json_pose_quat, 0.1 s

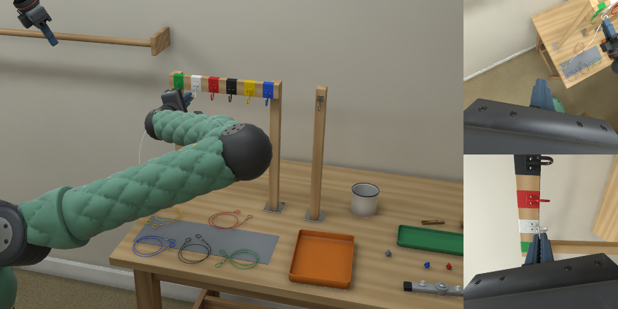R 781 -342 403, 100 6 0, 1 -26 -96, 3. L 667 37 575, 35 -24 -91, -58 -82 0, 0. Camera -808 -1103 1108, 83 32 -46, 36 -93 -1
{"right": {"position": [0.781, -0.342, 0.403], "rotation": [0.444, -0.575, 0.414, -0.549], "gripper": 0.003}, "left": {"position": [0.667, 0.037, 0.575], "rotation": [0.066, 0.931, -0.294, 0.207], "gripper": 0.000}}

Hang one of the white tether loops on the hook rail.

{"right": {"position": [0.782, -0.342, 0.396], "rotation": [0.447, -0.564, 0.364, -0.592], "gripper": 0.000}, "left": {"position": [0.667, 0.036, 0.575]}}
